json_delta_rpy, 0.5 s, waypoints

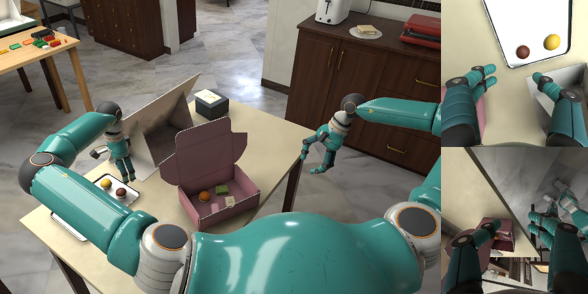R 502 -202 162, 1 38 -93, -90 -40 -18, 44, tips 0 -31 145, 12 30 147, -12 30 147. L 551 410 123, -1 0 -100, 87 49 -1, 61, tips 0 39 145, 12 -39 147, -12 -38 146. Base. Camera -262 170 897, 76 -8 -64, -10 -100 1

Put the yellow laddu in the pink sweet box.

{"right": {"position": {"x": 0.0, "y": 0.0, "z": -0.1}, "thumb": {"thumb_x": 0.0, "thumb_y": 0.5, "thumb_z": 0.0}, "index": {"index_x": 0.0, "index_y": 0.2, "index_z": 0.0}, "middle": {"middle_x": 0.0, "middle_y": 0.2, "middle_z": 0.0}}, "left": {"position": {"x": 61.0, "y": 84.3, "z": -21.6}, "rotation": {"roll": 0.6, "pitch": -0.5, "yaw": -19.8}, "thumb": {"thumb_x": 0.0, "thumb_y": 0.2, "thumb_z": 0.0}, "index": {"index_x": 0.0, "index_y": -0.6, "index_z": 0.0}, "middle": {"middle_x": 0.0, "middle_y": -0.4, "middle_z": 0.0}}, "base": {"forward": 0.0, "left": -0.1, "turn_left": 0.0}}
